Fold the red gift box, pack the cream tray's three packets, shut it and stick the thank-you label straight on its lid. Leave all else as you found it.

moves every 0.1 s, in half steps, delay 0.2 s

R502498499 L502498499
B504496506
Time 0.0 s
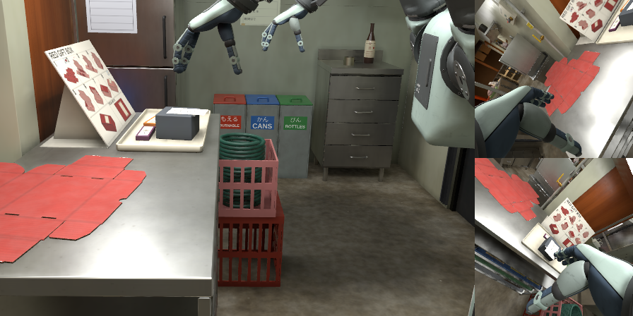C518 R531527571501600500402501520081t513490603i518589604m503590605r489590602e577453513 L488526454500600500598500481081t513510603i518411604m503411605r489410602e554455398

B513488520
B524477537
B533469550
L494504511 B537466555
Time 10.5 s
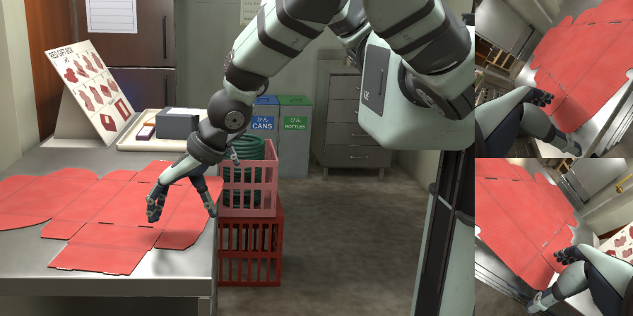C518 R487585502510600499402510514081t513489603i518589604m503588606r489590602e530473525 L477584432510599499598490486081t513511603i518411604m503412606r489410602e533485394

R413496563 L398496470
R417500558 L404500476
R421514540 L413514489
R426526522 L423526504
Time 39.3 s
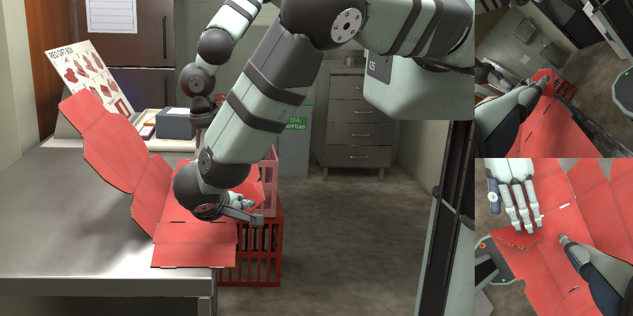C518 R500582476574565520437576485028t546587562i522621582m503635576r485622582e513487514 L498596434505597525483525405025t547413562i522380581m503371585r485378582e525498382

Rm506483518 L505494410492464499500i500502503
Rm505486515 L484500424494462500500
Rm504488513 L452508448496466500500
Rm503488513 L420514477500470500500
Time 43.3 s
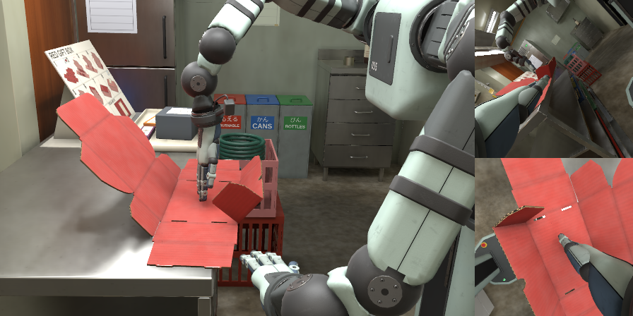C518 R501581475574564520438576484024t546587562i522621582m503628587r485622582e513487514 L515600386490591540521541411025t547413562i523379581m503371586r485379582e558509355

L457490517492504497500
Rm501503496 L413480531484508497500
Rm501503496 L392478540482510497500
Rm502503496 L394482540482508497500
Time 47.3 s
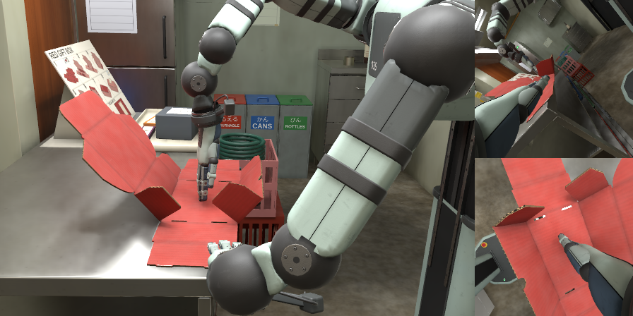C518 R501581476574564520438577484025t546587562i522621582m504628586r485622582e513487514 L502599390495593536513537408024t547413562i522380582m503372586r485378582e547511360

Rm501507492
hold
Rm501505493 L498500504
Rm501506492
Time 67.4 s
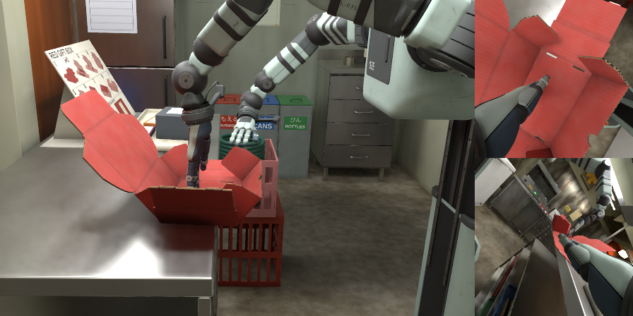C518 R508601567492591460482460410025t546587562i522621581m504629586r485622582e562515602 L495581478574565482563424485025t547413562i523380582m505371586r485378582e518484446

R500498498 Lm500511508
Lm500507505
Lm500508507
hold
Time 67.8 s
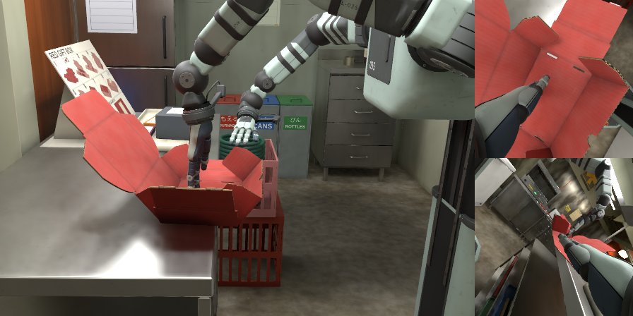C518 R507601567492591460482460410025t546587562i522621581m504629586r485622582e562515602 L495581478574565482563424485025t547413562i523380582m504371584r485378582e518484446

Lm500507508
R504514496498500500500 Lm499508509
R509544493496502502500 Lm499508510
R509560483494504502500 Lm499509510
R508558473494504502500 Lm499509510
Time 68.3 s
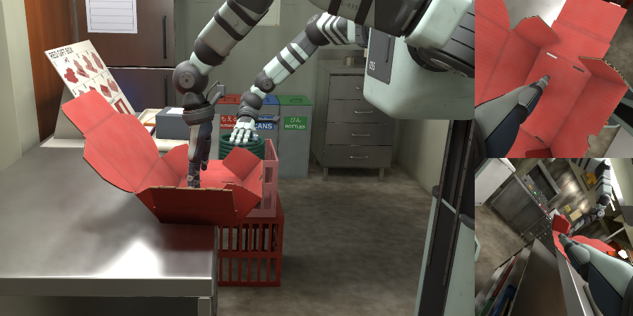C518 R508603567492591459482459411025t546587562i522621581m504629586r485622582e560518601 L496581478574565482563424485025t547413562i523380582m504370582r485378582e518484446

R503540460496502502500 Lm499509510
R498516448e493520493
R492492447 Lm500508509
R490472455504500500500 Lm500509510
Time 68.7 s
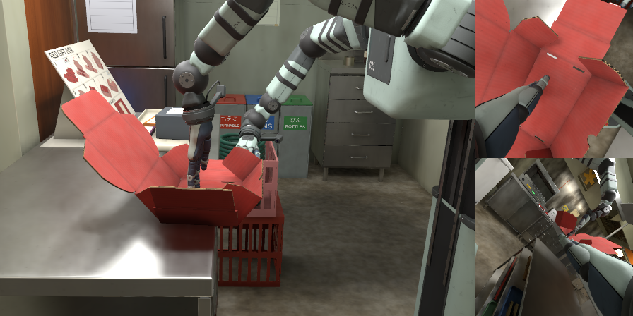C518 R509614562490589456481455413025t546587562i522621581m504629586r485622582e557524599 L495581478574565482563424485025t547413562i523380582m504370584r485378582e518484446

R480462470506498498500 Lm500510510
R467458487
R458458495502496500500 Lm499510510
R456458496502496500500 Lm499511511
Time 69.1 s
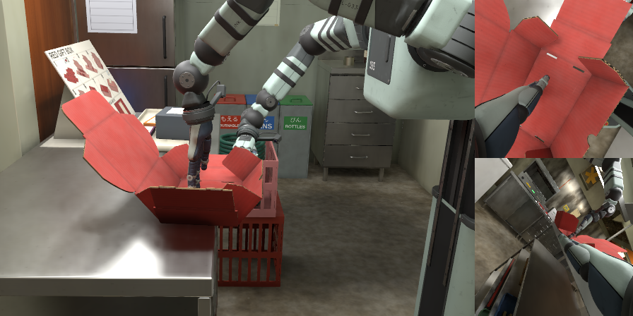C518 R505608552491590458481457412025t546587562i522621581m504628586r485622582e557520600 L496581478574565482563424485025t547413562i523380582m504370584r485378582e518484446

R458456493504496498500m500501499
R463452487504496498500
R471448482504496500500
R480448474504494500500m499502498
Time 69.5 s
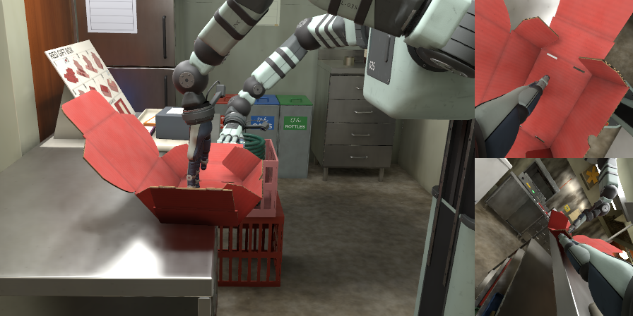C518 R497601552492591460483459410024t546587562i522621581m504628587r485622582e554518599 L495581478574565482563424485025t547413562i523380582m504371585r485378582e518484446

R489456465504494498500
R494472453504496498500m499502497
R496488446504498500500m499502497e486504495
R497502442504498500500 Lm499511511
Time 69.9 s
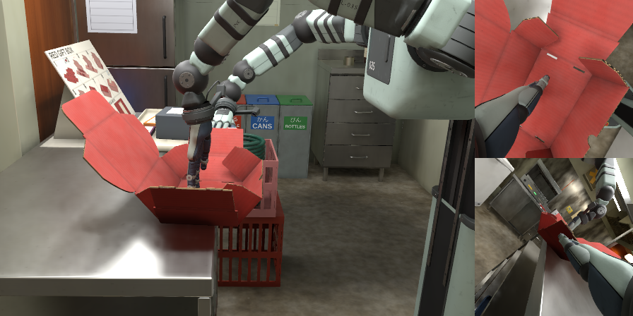C518 R492590547494592462487462409025t546587562i522621581m504628587r485622582e551513598 L495581478574565482563424485025t547413562i523380582m504371585r485378582e518484446

R499514440504500498500
R497518440504500500500
R499514442m501503495 Lm499511510
R500512448m500501497 Lm500512510
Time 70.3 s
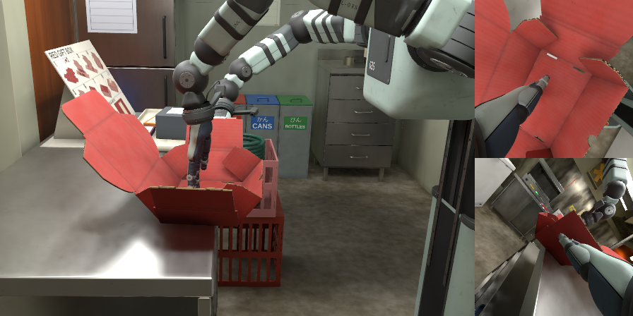C518 R491591533495594465487465407024t546587562i522621581m503628587r485622582e546514596 L495581478574565482563424485025t547413562i523380582m504371585r485378582e518484446

R500510454504500498500m501499500
R499508462m501498501
R500506474m501497503 Lm499511511
R503506488m501496503 Lm499510510
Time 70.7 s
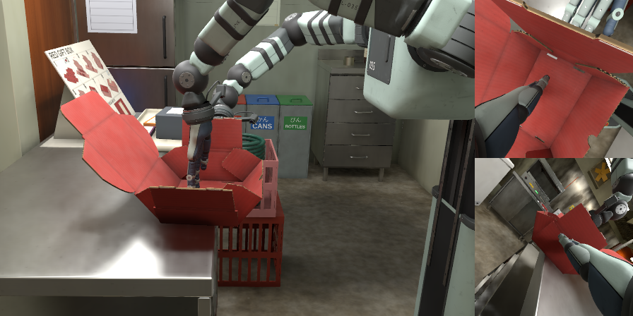C518 R490592524494593464488464407027t546587562i522621581m503634579r485622582e543515594 L495581478574565482563424485025t547413562i523380582m504371585r485378582e518484446

hold
Lm499512512
R507504519m501495504
R512504551m501494506
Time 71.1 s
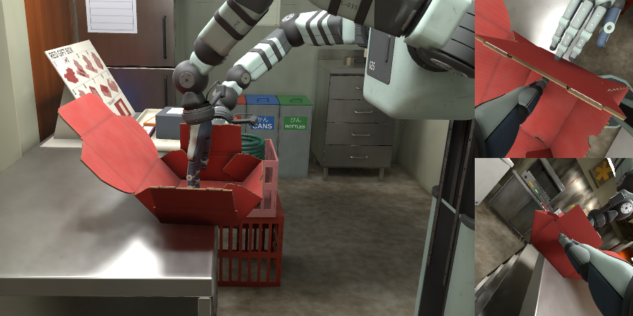C518 R490592521494593465488464407027t546587562i522621581m503634577r485622582e542516593 L495581478574565482563424485025t547413562i523380582m504371585r485378582e518484446

R516504576m501494508
R517502584m503492510
R515496583506500498500m504493510
R509486585508500499500m502495507
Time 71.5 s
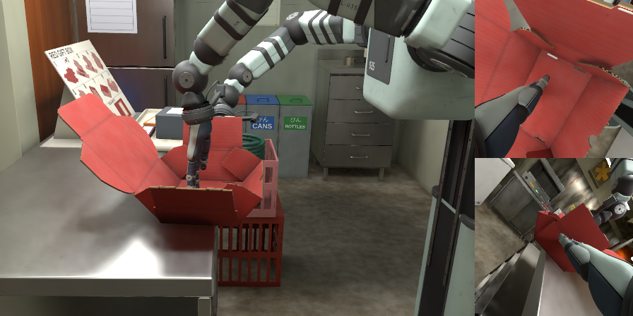C518 R492592532495594465487465407027t546587562i522621581m501633578r485622582e548514597 L495581478574565482563424485024t547413562i523380582m504371586r485378582e518484446

R507474587510500499500m500499503e529484514 L517498491
R503466587514500497500m499500502e523482508 L517474491
R505456583516498497500 L511454487500504494500m500510508
R508446577516498495500m499501500 L508450477509512507500m501493494
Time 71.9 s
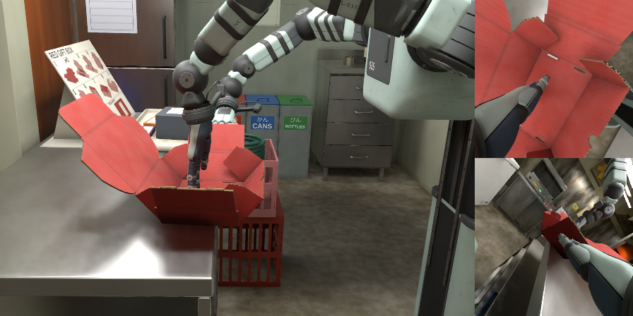C518 R494590549495595470487469406024t546587562i522621581m505627587r485622582e553511599 L496581477575564481562423485022t547413562i523380582m503375590r485378582e518483446

R515432557515498493500m500501499 L511460467515520515500m501489490
R524416530513498491500 L509466461517524519500m500489489
R529408510513498491500m500501499 L507470458517526519500m500496495
R530406504513496491500 L507472458518526520500m500498497
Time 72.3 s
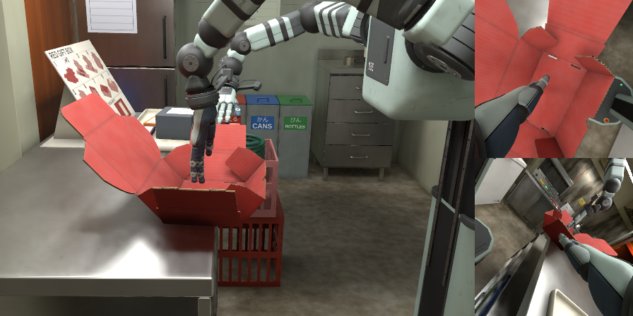C518 R495579566498598480487480403024t546587562i522621581m504628587r485622582e557505601 L498572473570568479563427475022t547413562i523380582m504376592r485378582e521473439

R524426502509496491500 L509474461518524522500m500499499
R514464499504498494500 L509474461518524522500
L507474460516524521500
R502498498 L507474460516524521500
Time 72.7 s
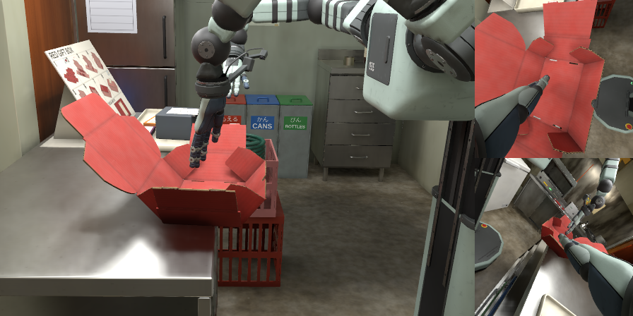C518 R501560568504599488488489401025t546587562i522621581m504629586r485622582e561500601 L499566465554581477567442454024t547413562i523380582m504372586r485378582e526463427

L509472459518526522500
L509472457518526522500
L507474456518524522500
L507474458516524521500
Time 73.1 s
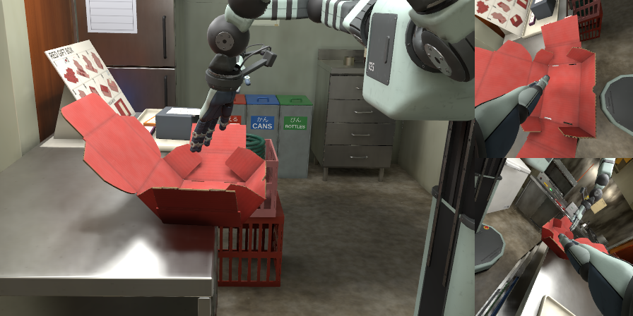C518 R501559568505599489488489401025t546587562i522621581m504629586r485622582e561499601 L499561457536591480564460435024t547413562i523380582m504371586r485378582e534456414

L507480468513518517500
L505492484
L502498496502502500500
hold
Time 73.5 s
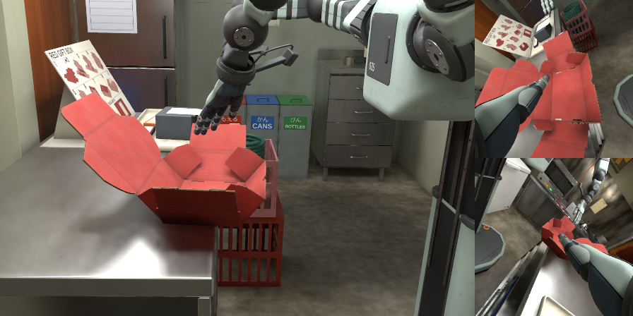C518 R502559568505599489488489401025t546587562i522621581m504629586r485622582e561499601 L500556448518598487557479420024t547413562i523380582m504371586r485378582e542454399

L502500500500500500500
B502502505
B506509518
L501500494 B509516533
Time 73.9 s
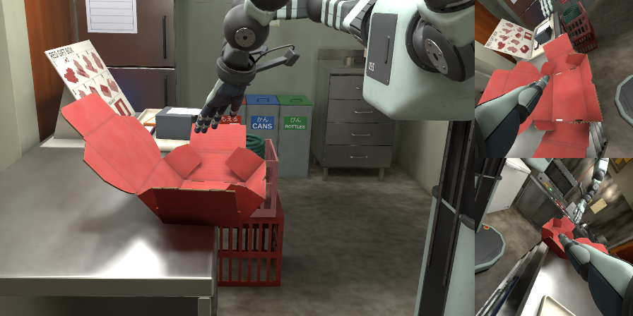C518 R501559568505599489488489401025t546587562i522621581m504629586r485622582e561499601 L500556449518598487556479420024t547413562i523380582m504371586r485378582e542454399

B511519538
B509515530
B505507514
hold
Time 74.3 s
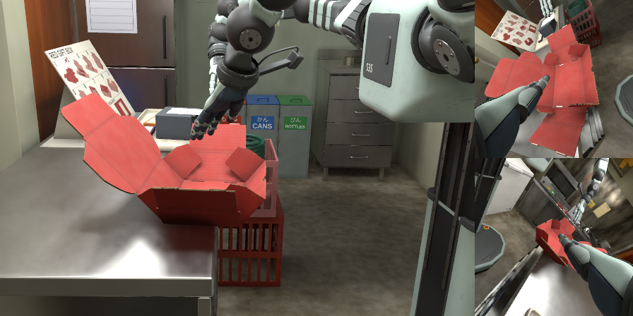C518 R491559554506599489497489401025t546587562i522621581m504629586r485622582e547499592 L500556434519598488563479425024t547413562i523380582m504371586r485378582e545455388

hold
hold
hold
hold
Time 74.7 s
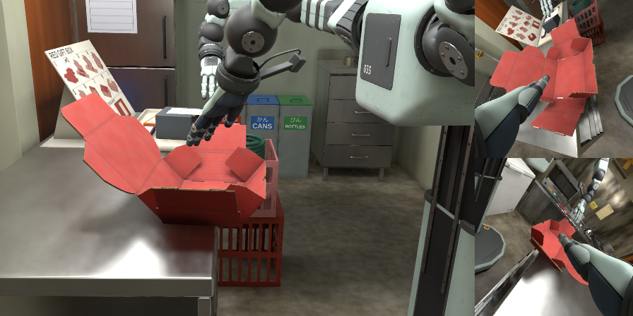C518 R489559550506599489499489401025t546587562i522621581m504629586r485622582e544499589 L500555430519598489564479426024t547413562i523380582m504371586r485378582e547454385

hold
hold
hold
hold
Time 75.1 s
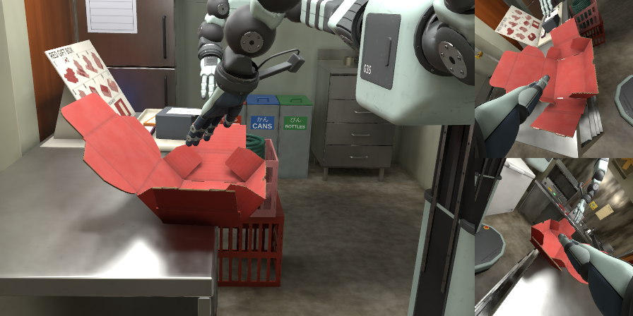C518 R488559549507599490499490401025t546587562i522621581m504629586r485622582e544499589 L499556430519598489564479426024t547413562i523380582m504371586r485378582e546454385

E497501
E480507
E454517
E433525
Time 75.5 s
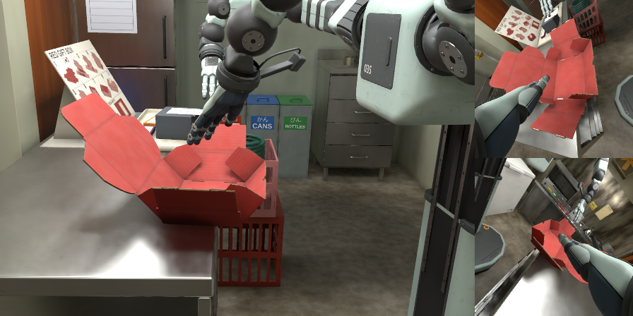C518 R488559550506599489499489401025t546587562i522621581m504629586r485622582e544499589 L500555431519598489564479426024t547413562i523380582m504371586r485378582e546454385

E432526
E452518
hold
hold
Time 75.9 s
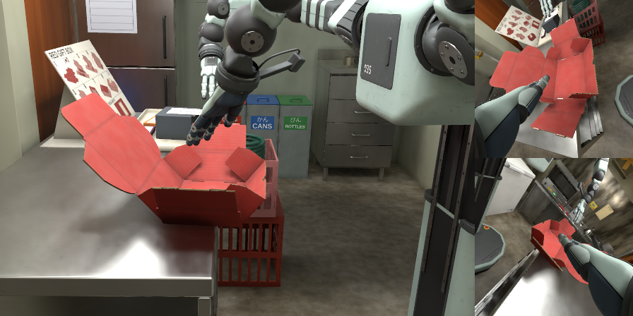C518 R488559549507599489499489401025t546587562i522621581m504629586r485622582e544499589 L500556430519598489564479426024t547413562i523380582m504371586r485378582e546454385

hold
hold
hold
hold
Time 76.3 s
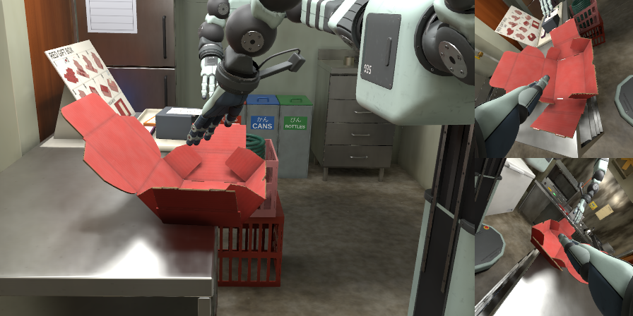C518 R488559549507599489499489401025t546587562i522621581m504629586r485622582e544499589 L500556430519598489564479426024t547413562i523380582m504371586r485378582e546454385

Rt501500500
Rt509493504i500496505m500498502r500500501
Rt519472517i498487513m500491508r501495505
Rt512447532i497479518m500479515r502487511
Rt484427538i496473518m500468516r503480516
Rt452425526m500471511r503478513
Rt456448513i498488506m500480506
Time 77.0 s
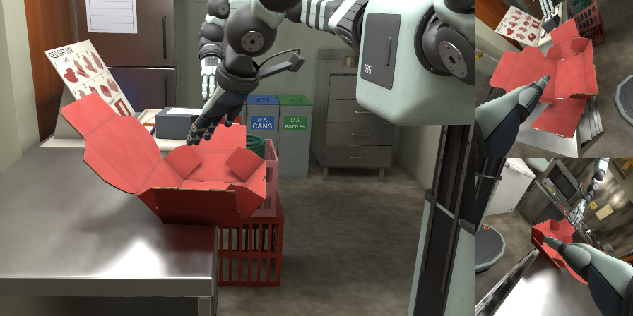C518 R488559549507599489499489401043t564554584i520606596m504615597r487614589e544499589 L500556430519598489564479426024t547413562i523380582m504371586r485378582e546454385

Rt469472500m500491502r501487505
Rt487489498
Rt493495498
Rt497498499 Lt511507502i499501501m500501500
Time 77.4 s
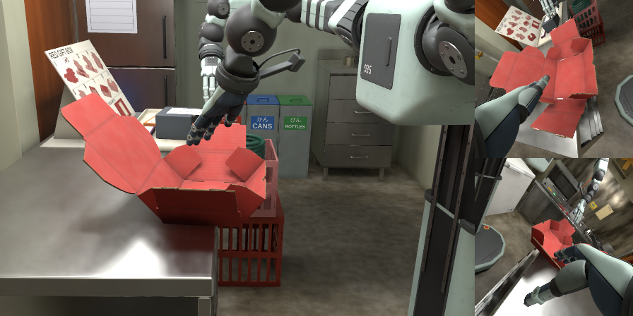C518 R488559549507599489499489401081t517492604i517589604m504590605r489593601e544499589 L500556430519598489564479426024t547413562i523380582m504371586r485378582e546454385

Lt524530514i498504504m500504502r501501501
Lt519560528i496508507m500508504r502504503
Lt492584533i496509507m500512504r503508505
Lt453589519m500511502r503509504
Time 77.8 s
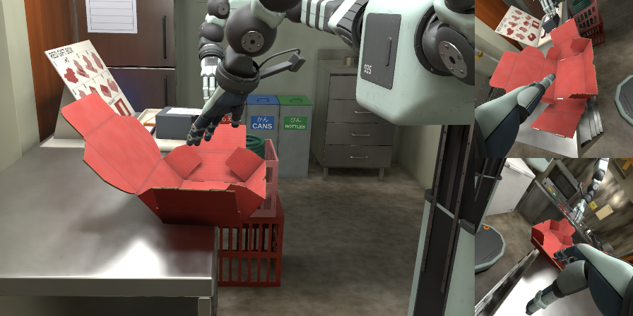C518 R488559549507599489499489401081t513489603i517589604m504589605r489591602e544499589 L500556430519598489564479426036t563427569i521382584m504374587r486379583e546454385

Lt445567502
Lt461537493m500505500
Lt482516491
Lt495506494
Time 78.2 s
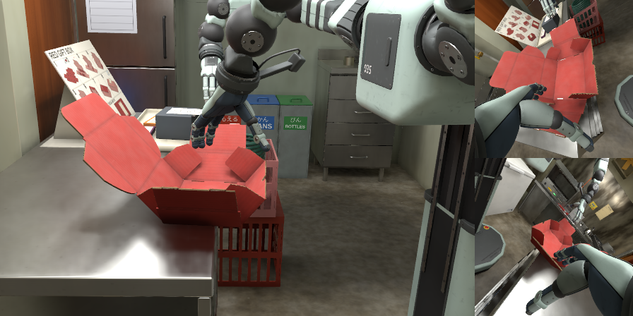C518 R488559549507599489499489401081t513489603i517589604m504589605r489591602e544499589 L500556430519598489564479426081t524521596i518390590m504387590r489389587e546454385

Lt497503496
R501498494t500504502i500498501m500498500r500498500 L503498496502498500500t498499501i500502502m500502502r500502502
R488498473500496498500t500507502i500495501m500495500r500494500 L504496485514492502500t499495505i500506505m500506505r500505505
R475496451499494494500t500510501i500492501m500492500r500491500 L506494473527486506500t500491507i500509507m500509507r500508507
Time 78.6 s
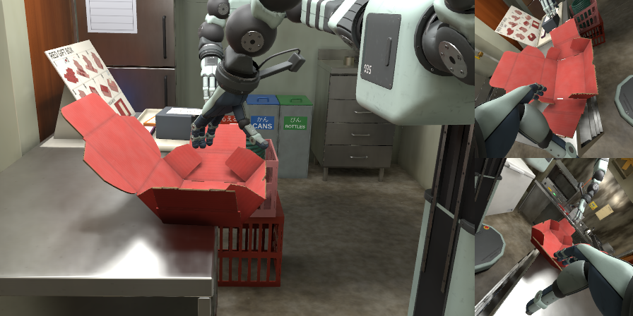C518 R488559549507599489499489401081t513489603i517589604m504589605r489591602e544499589 L500556430519598489564479426081t513531589i518390590m504389591r489389587e546454385

R469496438499492494500t500510500i500490500m499490500r500489500 L505494465533484508500t500490508i500511508m500511508r500511508
R469496438499492494500t500511500i500490500m499489500r500489500 L507494465535484507500t500492505i500511507m500511507r500511508
R470498441499492494500t499510500i500490500m500489500r500489500 L508494469535482505500t500495503i500505503m500505503r500506504
R468498444499492494500t499511500i500489500m500489500r500489500 L508494471535482505500t500496502i500504503m500504503r500504503
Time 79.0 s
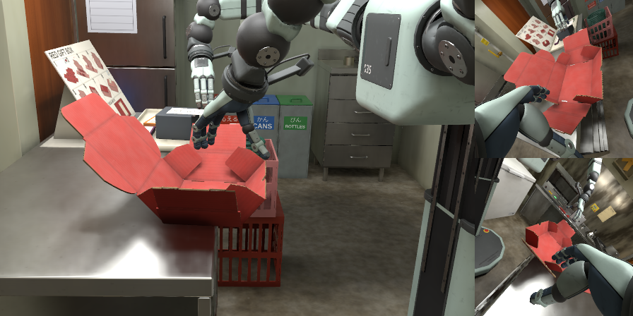C518 R482559537512599489504489401063t513502605i517577605m503578605r489578602e533495583 L500554425514598514573499432081t513521598i518401599m504401600r489400597e555462368

R468498444499492494500t500504500i500496500m500495500r500495500 L506494471533484508500t500499501i500502501m500501500r500502501
R470498441497492494500t500503500i500496500m500495500r500495500 L508496471533484508500t500494502i500509504m500506502
R470496441497494494500t500502500m500499500 L508498471533482506500t500504497i500501500m500501500
R470498443499494494500t501513498i500492499m500496499 L508500473533482506500t500500499
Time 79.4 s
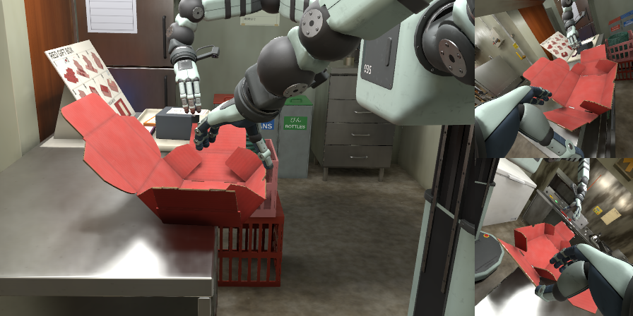C518 R475559526517598490509488401046t512511605i517568606m503569605r489569602e524493575 L501553420507593537580517443081t513517600i518405601m504404602r489404599e563471357

R475510447499492496500t500501500i500498500m500498500 L509504475533484506500t500497501i500499500m500499500
R481526452499494496500t500506499i500496499m500496499 L507508477535484507500t500483505i500508503m500504501
R496544468500496498500t500495500i501502500m500499500 L508516481535482507500t500501500i500499500m500499500
R508552483t500497500 L506524485533482506500t499500500i500501500m500501500
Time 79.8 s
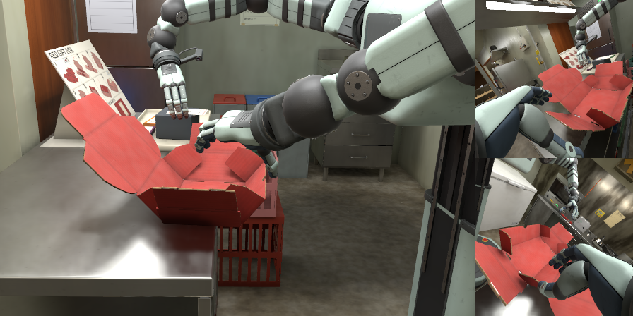C518 R469560514522597490514486402036t513517604i517564605m503566605r489567602e514493564 L502554415497580560585533460081t513515600i518407602m504405602r489404599e575485346

R509534495 L507530493527486504500t500508498i500495498m500497500
R506512501 L506532497523488505500
L506534497521488503500i500497499
L506538499521490503500
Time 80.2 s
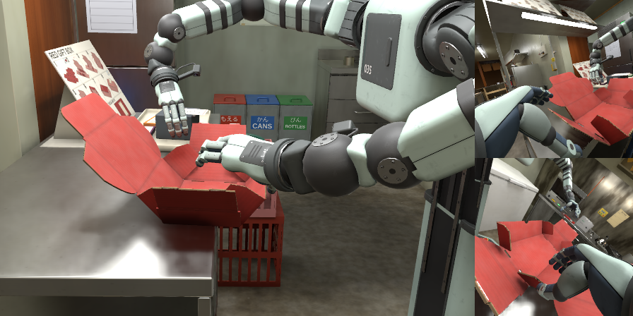C518 R470569510523597490515486402039t513514604i518565605m503565605r489567602e511498561 L502559413486564575587544479081t512514601i518408602m504406603r489404599e582502342

L504542503521490505500
R500498502 L503544506521490503500
L505546505523488503500
L507552505527486504500
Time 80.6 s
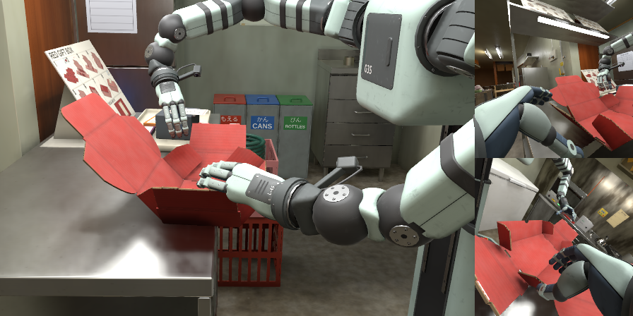C518 R470569510522597490515486402039t513513604i518565605m503565605r489567602e511498561 L502567413477551583587549493081t513516601i518405601m504404603r489404599e574508342

L507554507527488504500
L507534505517492504500
L504512503
hold
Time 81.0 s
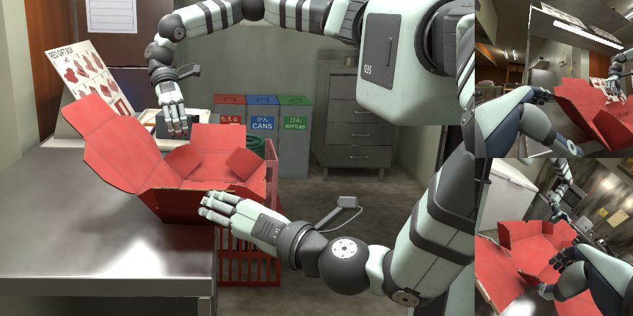C518 R470569511522597490515486402039t513513604i518565605m503565605r489567602e511498561 L503577414469535588586551509081t513516601i518405601m504405603r489404599e561522347

hold
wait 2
L502498500
R502502502
hold
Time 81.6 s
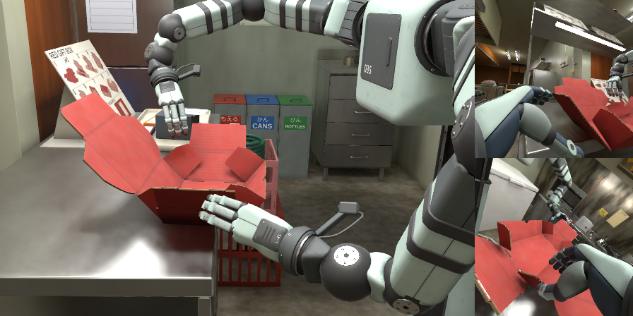C518 R470569511522597490515486402039t513513604i518565605m503565605r489567602e511498561 L503578414468534588585551511081t513516601i518405601m504405603r489404599e560525348

hold
hold
R508514499t500503500i500497500m500497500r500497500 L501500504500504498500t500497501i500502501m500502500r500503502
R512530496t500505500i500496500m500496500r500495500 L501502506499508496500t500491503i500505502m500504501
R512538496498500498500i500496500m500496500r500495500e494530499 L501502508497512496500t500498501i500502501m500503501r500502501
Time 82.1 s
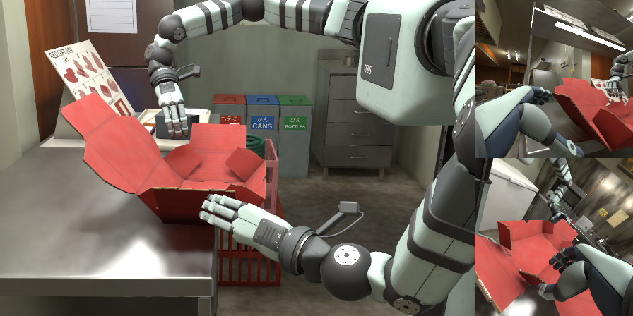C518 R470569511522597490515486402039t513513604i518565605m503565605r489567602e511498561 L503578414468534588585551511081t513516601i518405601m504405603r489404599e560525348

R510538497t500504500i500496500m500496500r500495500e494532497 L503502508498512498500t500494501i500504501r500502500
R512538496t500504500i500496500m500496500r500495500 L501502506498510498500t500486503i500508503m500504501r500501500
R511532494i500496500m500496500r500495500 L501504506497510496500t500502499i500499500m500500501
R510520497t500504500i500496500m500496500r500495500 L503502508497510496500t500499500i500501500m500501500
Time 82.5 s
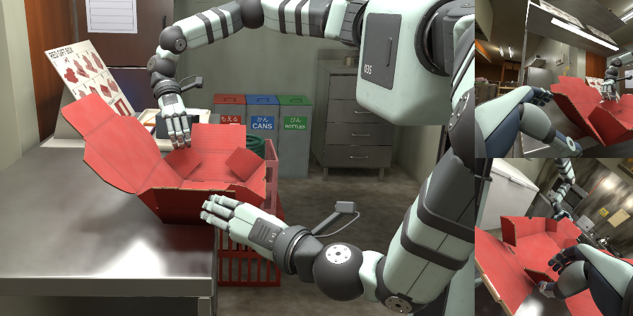C518 R472577510523597489515485402030t513518604i518561605m503561605r489561602e511503562 L503578416475536590587549504081t513511602i518409603m504408604r489407601e559523348

R506506497500502502500t500504500i500496500m500496500r500495500 L503502508497512496500t500509498i500496499m500499500
Rt500504500i500496500m500496500r500495500 L501502508500512498500
R504498499500504500500t500504500i500496500m500496500r500495500 L501502508500510498500
Rt500504500i500496500m500496500r500495500 L501502506497510496500
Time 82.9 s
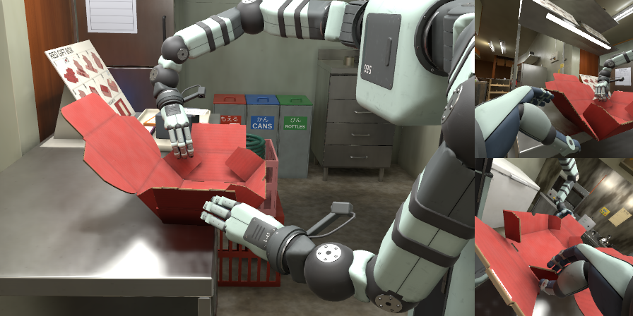C518 R473582509523597489515485402021t513522604i518556605m503556605r489555602e511506562 L503580417484538591588547496081t513508603i518411604m504409604r489408601e557522349

R504498499502502500500t500504500i500496500m500496500r500495500 L501502506497510496500
Rt500504500i500496500m500496500r500495500 L501502508497510496500
R504498499500500502500t500504500i500496500m500496500r500495500 L501502510498508500500t500501499i500499499m500498499r500499499
R514502498499502504500t500504500i500496500m500496500r500495500 L505498524497496510500t500504498i500496497m500496498r500496498
